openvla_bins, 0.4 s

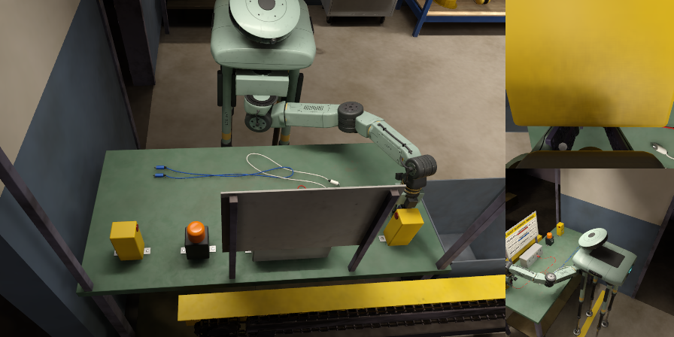R 509 166 1354, -4 70 72, -99 4 -10, 14. Base. Camera 1187, 5 -64 -77

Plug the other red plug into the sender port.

128 130 126 128 128 128 0 128 128 128
